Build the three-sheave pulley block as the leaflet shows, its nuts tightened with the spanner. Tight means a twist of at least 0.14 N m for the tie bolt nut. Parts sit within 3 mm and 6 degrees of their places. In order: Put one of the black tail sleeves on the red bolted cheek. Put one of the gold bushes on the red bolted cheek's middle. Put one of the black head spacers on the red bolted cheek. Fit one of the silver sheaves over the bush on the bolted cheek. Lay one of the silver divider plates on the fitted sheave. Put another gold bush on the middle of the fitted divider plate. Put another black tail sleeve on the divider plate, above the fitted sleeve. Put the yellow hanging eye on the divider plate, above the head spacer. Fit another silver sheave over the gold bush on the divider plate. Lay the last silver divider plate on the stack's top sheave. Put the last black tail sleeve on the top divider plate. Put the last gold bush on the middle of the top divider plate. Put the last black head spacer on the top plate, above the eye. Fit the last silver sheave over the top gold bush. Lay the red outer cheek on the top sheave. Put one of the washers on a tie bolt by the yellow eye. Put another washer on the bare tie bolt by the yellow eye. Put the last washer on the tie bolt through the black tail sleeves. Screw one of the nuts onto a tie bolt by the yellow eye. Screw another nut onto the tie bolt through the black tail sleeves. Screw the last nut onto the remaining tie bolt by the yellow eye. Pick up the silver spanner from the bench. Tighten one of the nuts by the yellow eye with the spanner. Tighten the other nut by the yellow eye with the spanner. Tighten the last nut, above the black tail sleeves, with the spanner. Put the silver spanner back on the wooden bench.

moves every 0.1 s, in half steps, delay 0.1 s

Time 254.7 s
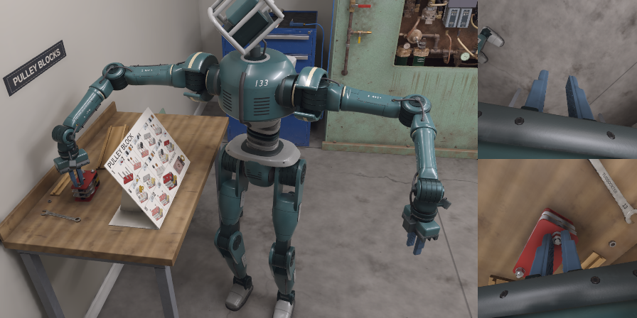C534 R339744574500600500416500445012e377661632 L621742476500600500521500402026e630664547

R498504502500606500510
R498504500500568500507
R500502500500526500500
hold
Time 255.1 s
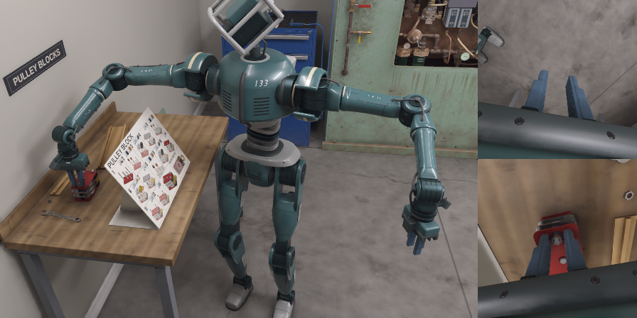C534 R339745574500600500401500512019e377662632 L621742476500600500521500402026e630664547

R500498500500494500500
R500500500500456500500
R500500500500414500500e500496496 Le502500500
R500500500500394500500
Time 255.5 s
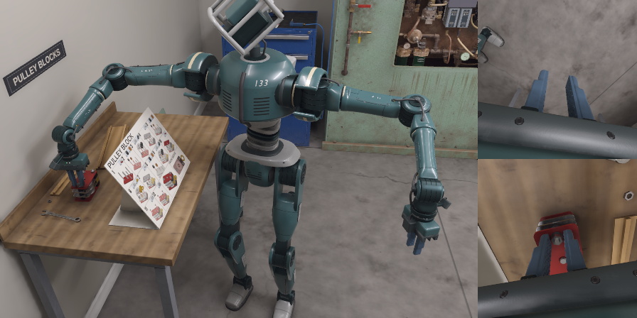C534 R339745574500600500400500502019e377662632 L621741476500600500521500402026e630664547

R500498498500390500500
R500500500500390500500
R500500500500390500500
R500500500500392500500
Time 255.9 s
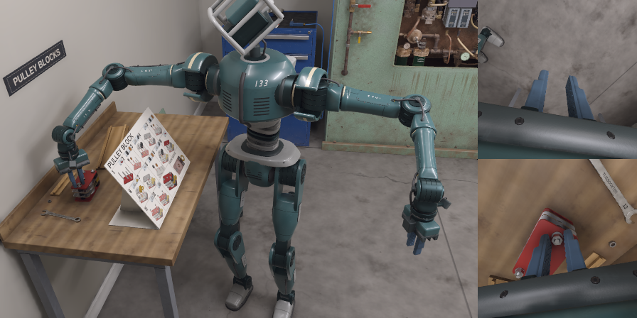C534 R339745574500600500429500430019e377662632 L621741476500600500521500402026e630664547

R500500500500392500500
R500500500500390500500e498498500
R500500500500390500500
R500500500500390500500
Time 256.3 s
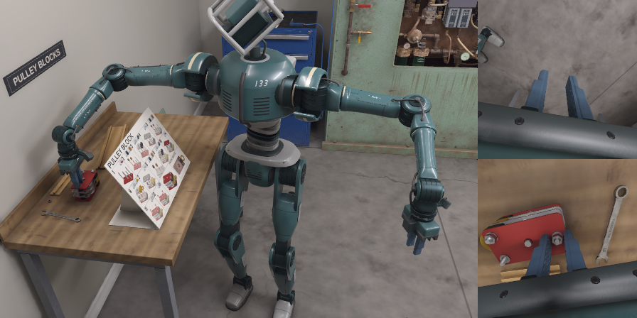C534 R339745574500600500491500400019e377662632 L621741476500600500521500402026e630664547

R500500500500390500500
R500500500500390500500
R500500500500392500500e498498500
R500500502500390500500
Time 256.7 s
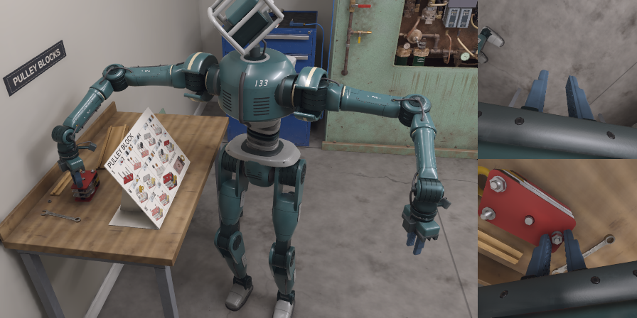C534 R339745574500600500566500425019e377663632 L621742476500600500521500402026e630663547

R500498500500390500500
R500500500500392500500
R500500500500392500500
R500500500500390500500e498498500
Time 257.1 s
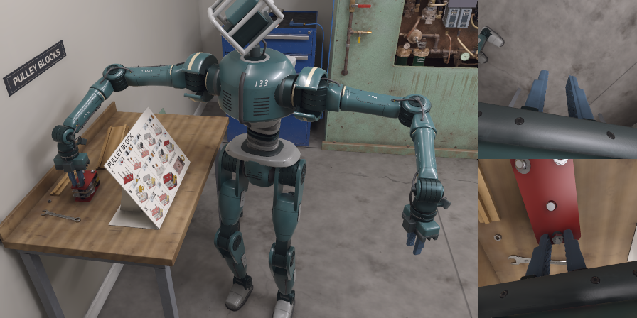C534 R339744574500600500600500495019e378663632 L621741476500600500521500402026e630664547

R500500500500390500500
R500500498500392500500
R500500500500390500500
R500500500500390500500
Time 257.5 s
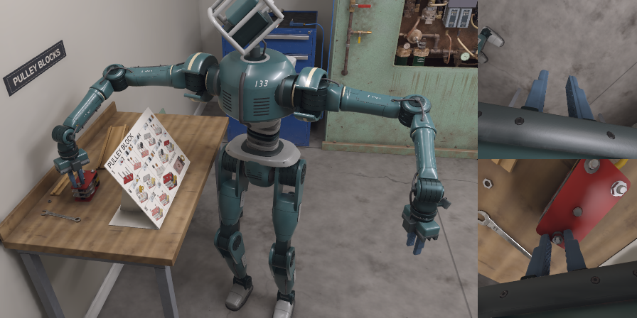C534 R339744574500600500566500575019e378663632 L621742476500600500521500402026e630664547

R500500500500390500500e498496500
R500500500500392500500
R500498500500398500500
R500500502500434500500
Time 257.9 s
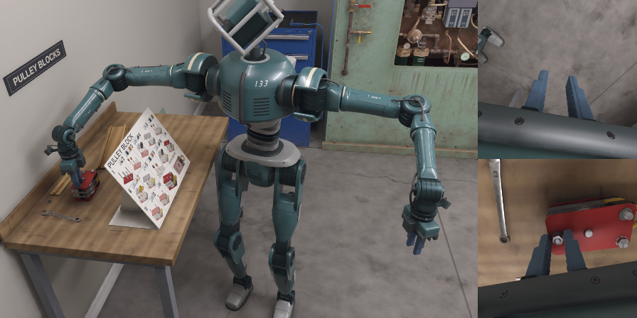C534 R339744574500600500491500600019e378663632 L621742476500600500521500402026e630664547

hold
hold
hold
R500500500500500500490
hold
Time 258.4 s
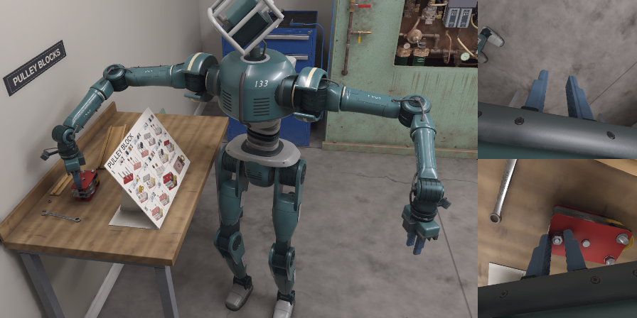C534 R339744574500600500463500593019e378663633 L621741476500600500521500402026e630664547

hold
R500500500
R500500500500524500500
R500500500500568500497
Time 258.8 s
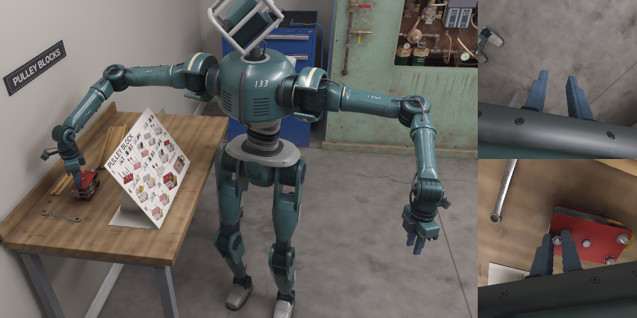C534 R339744574500600500462500593012e378663633 L621742476500600500521500402026e630664547

R500500500500598500497
R500500500500608500497
R500500500500594498505e498494498
R500500500500564500500
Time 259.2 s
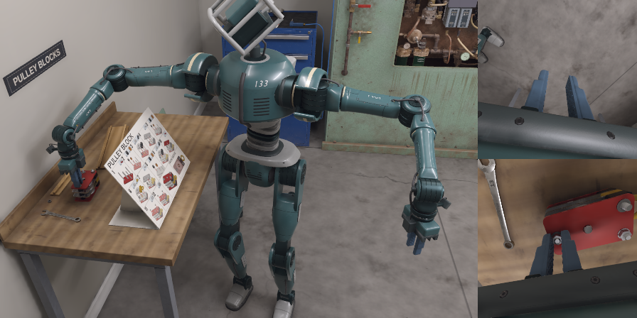C534 R339744574500600500523500597012e378663633 L621742476500600500521500402026e630664547

R500500500500544500500
R500500500500538500500
R500500500500536500500
R500500500500536500500
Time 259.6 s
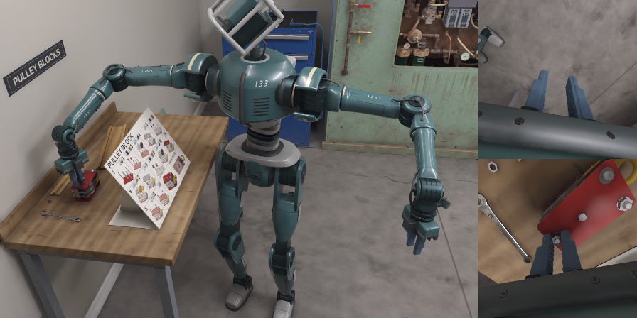C534 R339744574500600500559500581012e378663632 L621742476500600500521500402026e630664547

R500500500500552500500
R500500500500580500500
R500500500500600500500
R500500500500608500500e498494498
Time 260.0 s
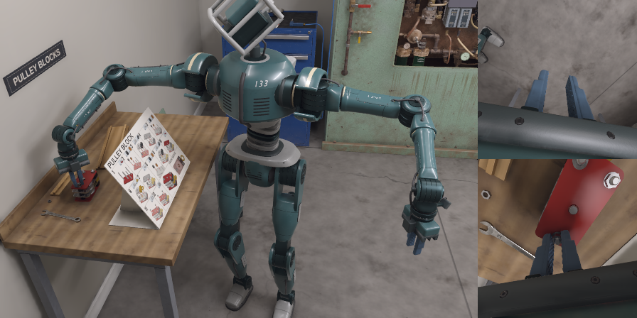C534 R339745574500600500587500550012e378663632 L621742476500600500521500402026e630664547

R500500500500610500500
R498500498500610500500
R498500498500610500500
R498500500500610500500
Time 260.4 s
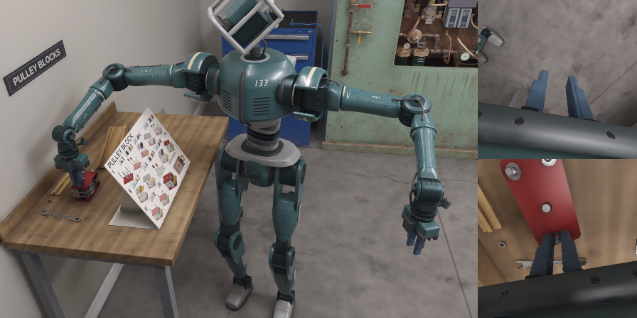C534 R339745574500600500598500482012e378662632 L621742476500600500521500402026e630663547

R498500500500592500500
R498500500500564502500
R498500500500544502500
R498500500500538500500e498494498
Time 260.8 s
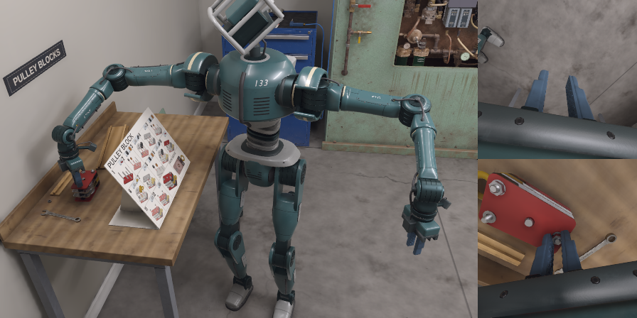C534 R339745574500600500559500420012e378663632 L621742476500600500521500402026e630663547

R498500500500536500500
R498500500500536500500
R498500500500552500500
R498500500500580500500
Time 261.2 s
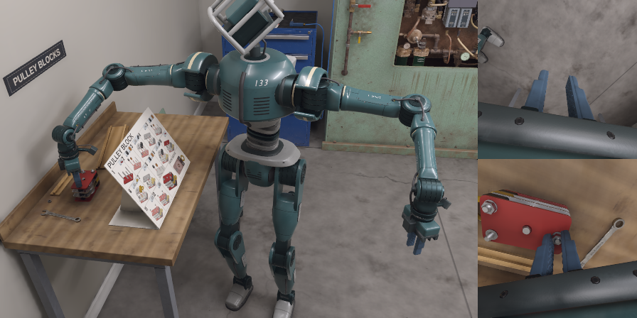C534 R339745574500600500535500406012e377662632 L621742476500600500521500402026e630663547

R498500500500602502500
R498500500500610502500
R498500500500610500500e500494496 Le502500500
R498500500500608500500
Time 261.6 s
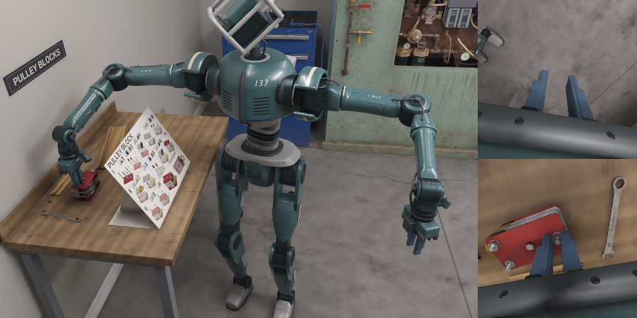C534 R339745574500600500478500402012e377662632 L621742476500600500521500402026e630663547

R498500500500608500500
R498500500500608500500
R498500500500610500500
R498500500500610500500
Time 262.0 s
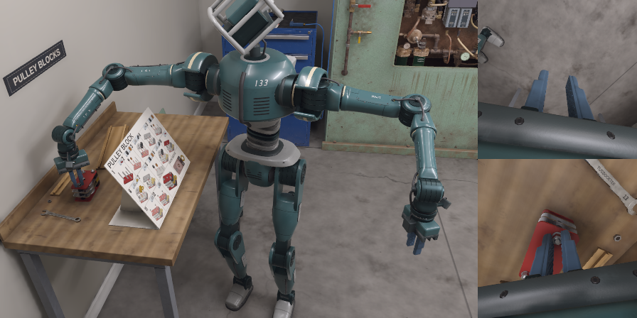C534 R339745574500600500415500447012e377662632 L621742476500600500521500402026e630663547

R498500500500586500510e500494496 Le502500500
R500500500500544500507
hold
hold
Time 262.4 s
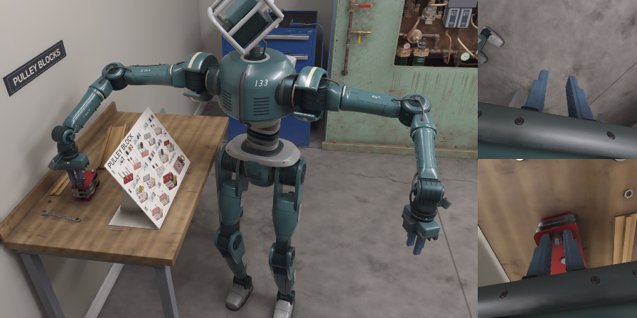C534 R339745574500600500401500514021e377661631 L621742476500600500521500402026e630663547

R500500502500474500500
R500500502500432500500
R500500500500402500500
R500502500500392500500
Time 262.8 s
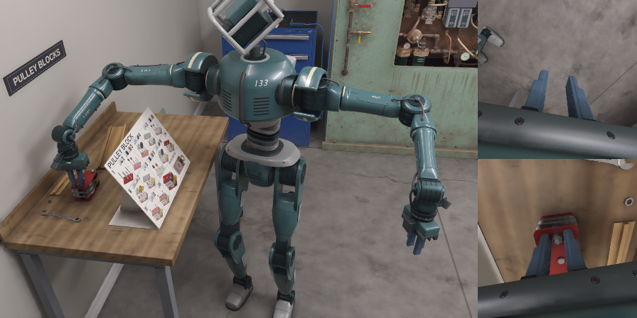C534 R339745574500600500400500501019e377661631 L621742476500600500521500402026e630663547

R500500500500390500500
R500500500500390500500
R500500500500390500500e498498500
R500500500500390500500
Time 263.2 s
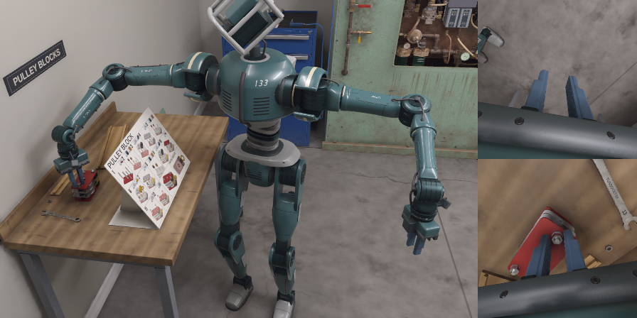C534 R339745574500600500436500423019e377662632 L621741476500600500521500402026e630663547

R500498498500392500500
R500500500500392500500
R500500500500390500500
R500500500500390500500e500498502
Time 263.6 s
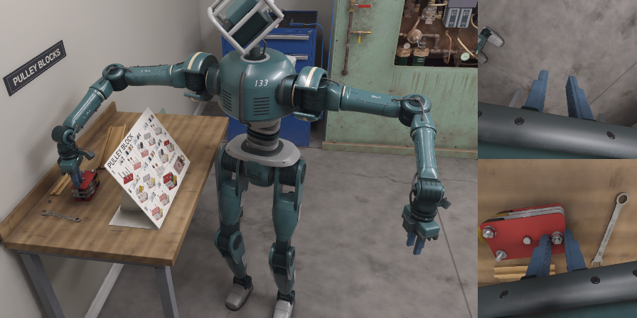C534 R339745574500600500511500401019e377662632 L621742476500600500521500402026e630663547

R500500500500390500500
R500500500500390500500
R500500500500390500500
R500500500500392500500
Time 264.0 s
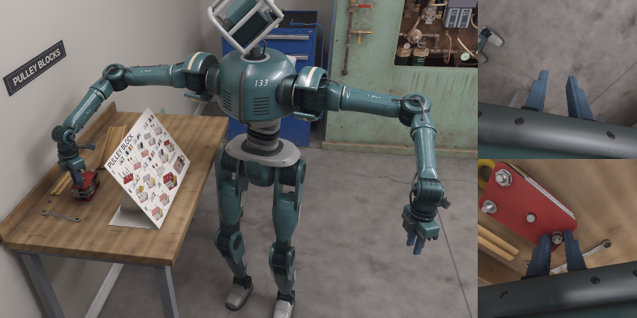C534 R339745574500600500580500439019e377662632 L621742476500600500521500402026e630663547

R500500500498390500500e500496500 Le502500500
R500500500500390500500
R500498500500390500500
R500500500500390500500
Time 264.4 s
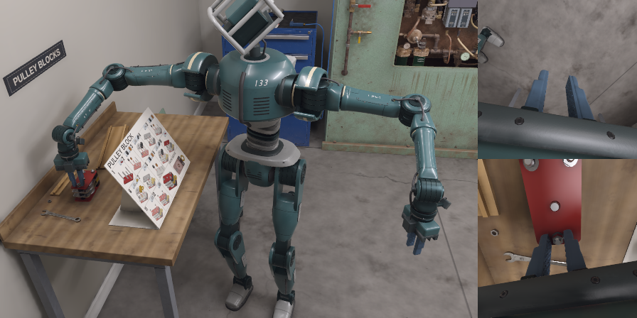C534 R339745574500600500599500515019e378662632 L621741476500600500521500402026e630663547

R500500500500390500500
R500500500500392500500
R500500500500392500500
R500500500500390500500
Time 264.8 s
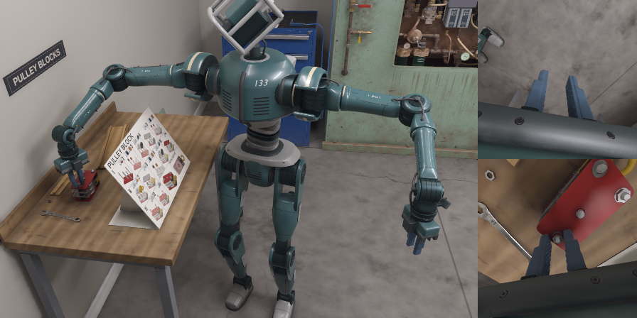C534 R339744574500600500558500582019e378663632 L621741476500600500521500402026e630663547

R500500500500390500500e498496498
R500500500500390500500
R500500500500414500500
R500500502502456500500
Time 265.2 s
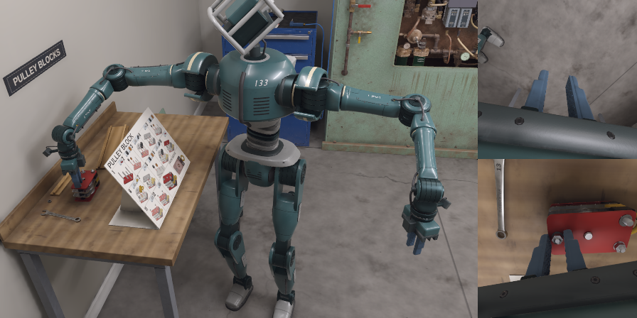C534 R339744574500600500481500598019e378663632 L621741476500600500521500402026e630663547

hold
hold
R500500498
hold
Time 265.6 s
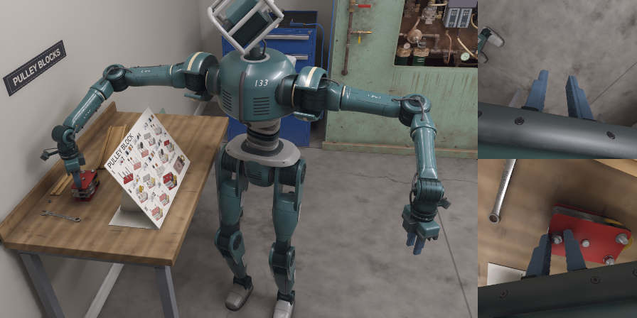C534 R339744574500600501462500593019e378663632 L621741476500600500521500402026e630663547

R500500500498500500490
hold
hold
hold
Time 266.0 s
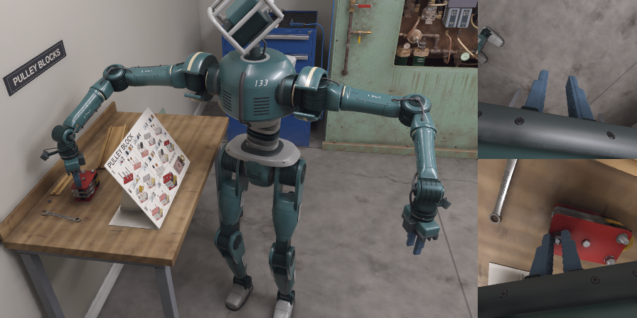C534 R339744574500600500462500593013e378663633 L621741476500600500521500402026e630663547

R500500500502508500500
R500500500502546500497
R500500500500586500497
R500500500498606500497
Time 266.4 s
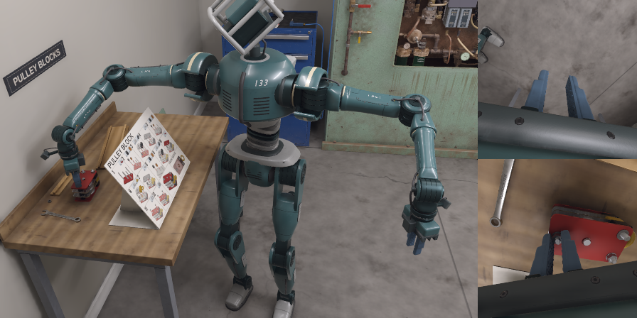C534 R339744574500600500475500597012e378663632 L621741476500600500521500402026e630663547

R500500500500608500497e498496500
R500500500500608500505
R500500500500610500500
R500500500500610500500
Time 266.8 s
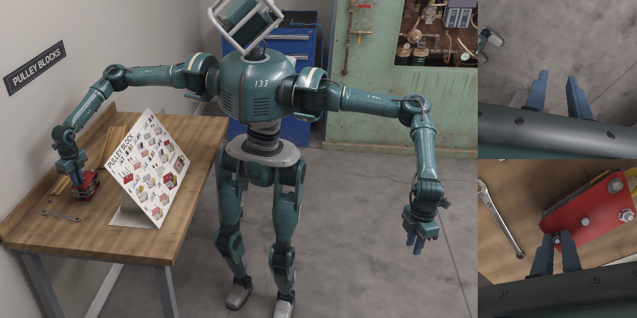C534 R339744574500600500542500591012e378663632 L621742476500600500521500402026e630664547

R500500500500610500500e498494500
R500500498500610500500
R500500498500608500500
R500500498500608500500
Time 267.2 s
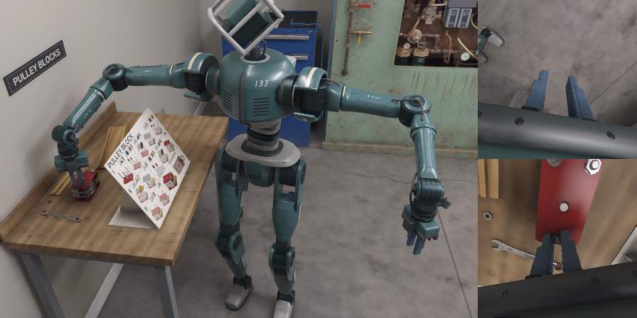C534 R339745574500600500598500522012e377662632 L621741476500600500521500402026e630664547

R498500498500610500500
R498500500500610500500
R498500500500604502500e498494500
R498500500500580502500
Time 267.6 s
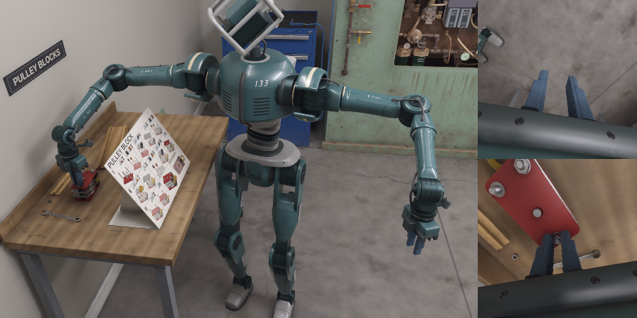C534 R339745574500600500584500445012e378663632 L621742476500600500521500402026e630664547

R498500500500552500500
R498500500500540500500
R498500500500536502500
R498500500500536502500
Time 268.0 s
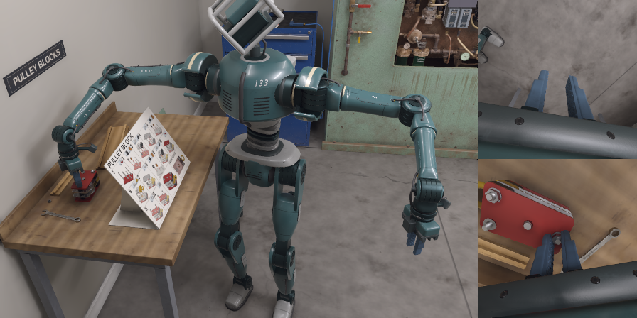C534 R339745574500600500550500414012e377662632 L621742476500600500521500402026e630663547

R498500500500540500500
R498500500500566500500
R498500500500592500500
R498500500500606502500e500494498 Le502500500
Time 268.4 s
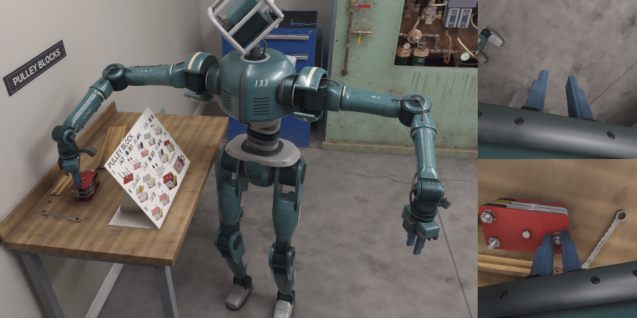C534 R339745574500600500517500401012e377662632 L621742476500600500521500402026e630663547

R498500500500610502500
R498500500500610500500
R498500500500610500500
R498500500500610500500
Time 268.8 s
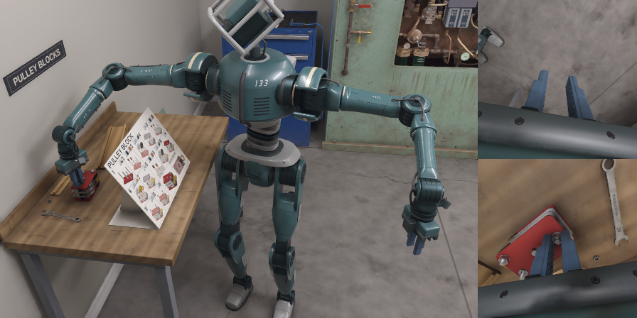C534 R339745574500600500442500419012e377662632 L621742476500600500521500402026e630663547

R498500500500608500500
R498500502500608500500e500494498 Le502500500
R498500502500602500510
R500500502500566500507
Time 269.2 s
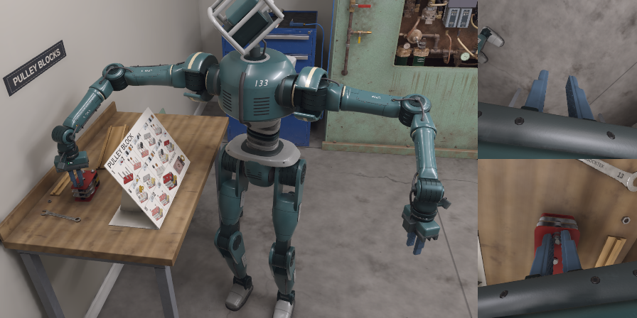C534 R339745574500600500401500485012e377661631 L621742476500600500521500402026e630663547

hold
R500502500
R500500498500492500500
R500500500500454500500
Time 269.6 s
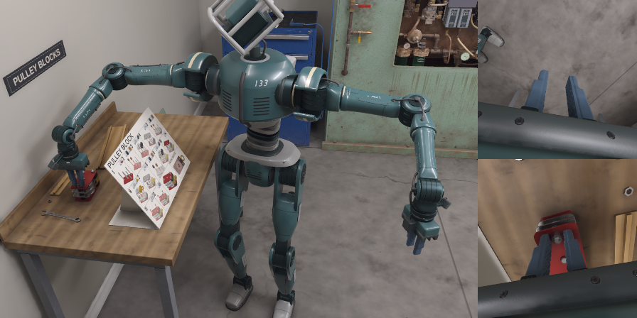C534 R339745574500600500401500514019e377661631 L621741476500600500521500402026e630663547

R500500500500414500500
R500502502502396500500
R500500500500392500500
R500500500500390500500e498498500
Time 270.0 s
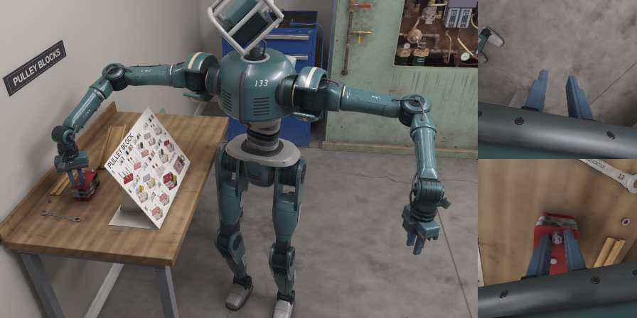C534 R339745574500600500407500464019e377662631 L621741476500600500521500402026e630663547

R500500500500390500500
R500500498500390500500
R500500500500390500500
R500500500500390500500
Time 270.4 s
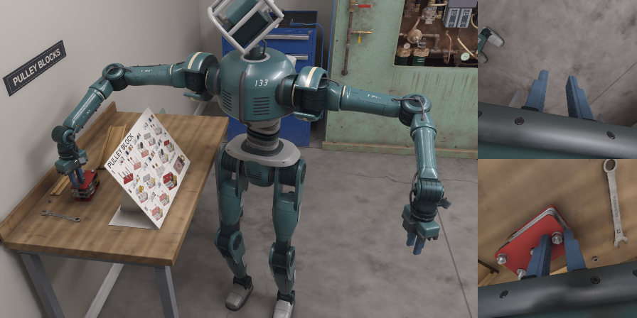C534 R339745574500600501462501407019e377662631 L621741476500600500521500402026e630663547

R500500500500390500500
R500500500500392500500e500496502
R500500500500392500500
R500500500500390500500
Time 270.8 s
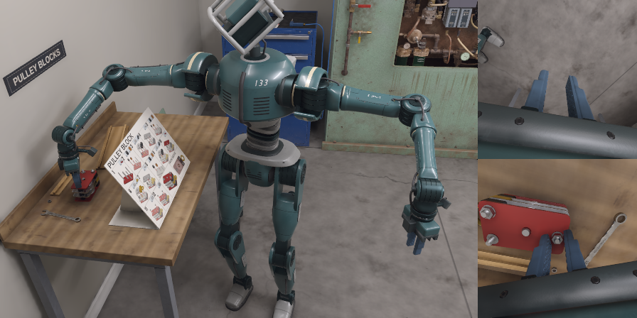C534 R339745574500600500540500408019e377662632 L621741476500600500521500402026e630663547

R500500500500390500500
R500500500500390500500
R500500500500390500500
R500500500500390500500e498498500
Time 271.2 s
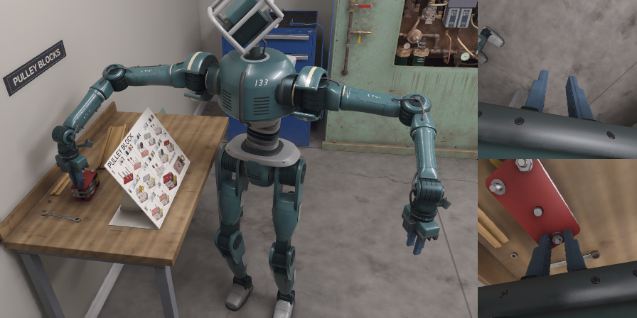C534 R339745574500600500594500465019e378663632 L621741476500600500521500402026e630663547

R500500500500390500500
R500500498500390500500
R500500502500396500500
R500500500500420500500
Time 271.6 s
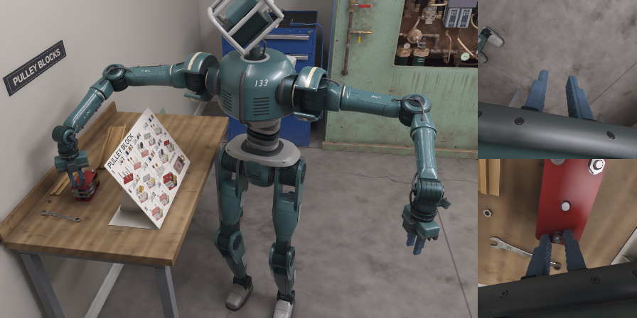C534 R339745574500600500590500544019e378663632 L621742476500600500521500402026e630663547

R500500500500446498500
R500500500500462498500
R500500500500464500500
R500500500500464502500
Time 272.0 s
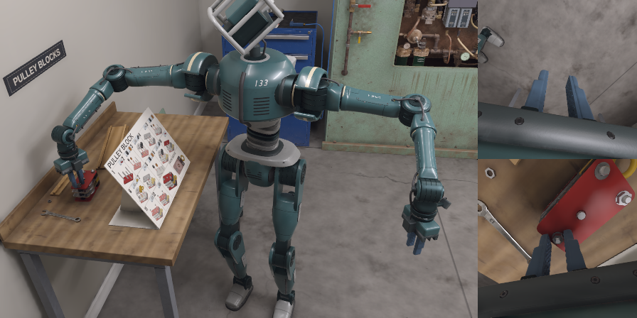C534 R339745574501600500563500578019e378663632 L621741476500600500521500402026e630663547

R500500500500460500500e498494498
R500500500500436500500
R500500500500408500500
R500500502500394500500
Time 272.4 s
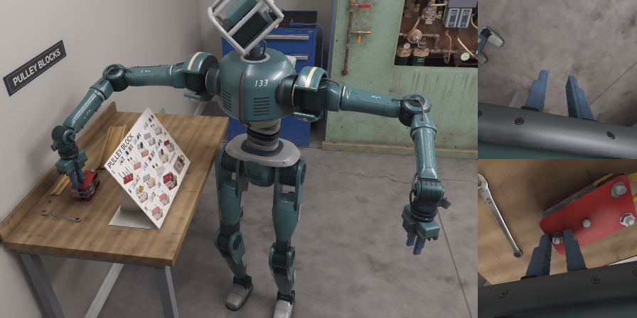C534 R339745574500600500529500596019e377663632 L621742476500600500521500402026e630663547

R500500500500398500500
R500500500500434500500
hold
hold
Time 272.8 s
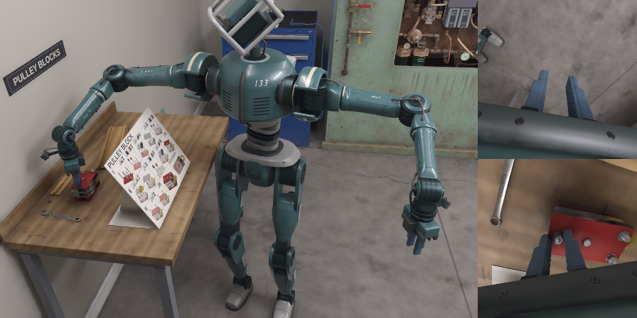C534 R339745574500600500464500593019e378663632 L621741476500600500521500402026e630663547

hold
R500500500500500500490
hold
hold
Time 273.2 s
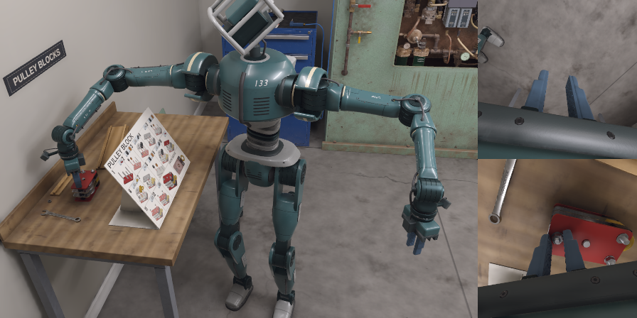C534 R339745574500600500463500593014e378663632 L621741476500600500521500402026e630663547

hold
R500500500500524500500
R500500500500568500497
R500500500500598500497e498494498
